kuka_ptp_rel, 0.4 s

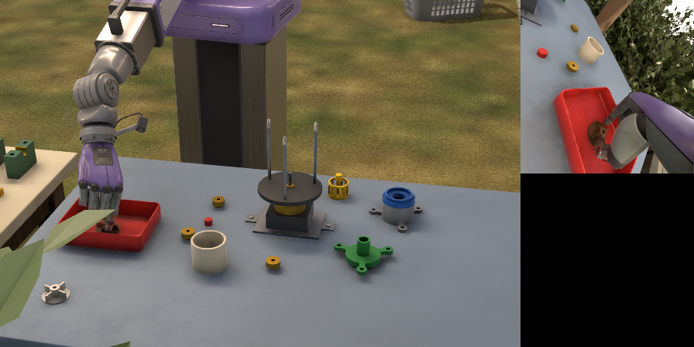R joints -5 72 82 23 -35 -52, 689 99 827, 14 -13 -98, 78 63 3, 14, tips 15 24 122, 15 71 123, 6 36 87, -9 31 78, -18 32 69. Torso joints 702. Base. Camera 1735 777 1561, -83 -30 -47, -33 94 -2

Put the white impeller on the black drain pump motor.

PTP_REL {A1 -0.03, A2 3.43, A3 -6.1, A4 -1.73, A5 -3.18, A6 2.17}
GRIP(14.2)
